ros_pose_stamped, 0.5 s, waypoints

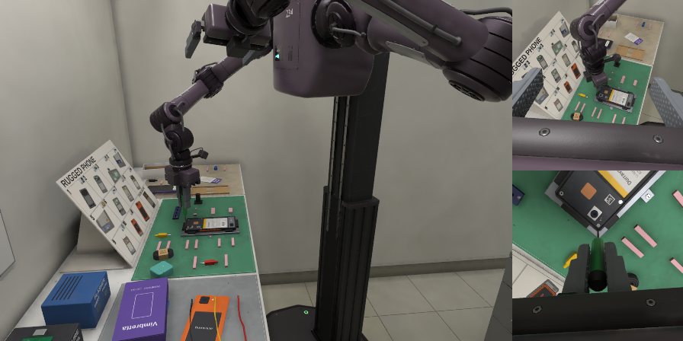R 421 -111 110, 0 0 -100, -57 82 0, 14. L 353 174 557, 15 -88 -45, -99 -11 -13, 110. Base. Camera 504 862 562, -30 -89 -34, -95 32 0
right_pose: {position: {x: 0.4206, y: -0.1108, z: 0.1102}, orientation: {x: -0.297, y: 0.955, z: 0.000, w: 0.001}}
right_gripper: {position: 0.0140}
left_pose: {position: {x: 0.3527, y: 0.1743, z: 0.5566}, orientation: {x: 0.610, y: -0.593, z: 0.425, w: 0.308}}
left_gripper: {position: 0.1100}
base: {forward: 0.0000, left: 0.0000, turn_left: 0.000}

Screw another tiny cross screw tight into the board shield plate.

right_pose: {position: {x: 0.4221, y: -0.1109, z: 0.1123}, orientation: {x: -0.724, y: 0.690, z: -0.001, w: 0.001}}
right_gripper: {position: 0.0000}
left_pose: {position: {x: 0.3525, y: 0.1739, z: 0.5568}, orientation: {x: 0.611, y: -0.594, z: 0.424, w: 0.307}}
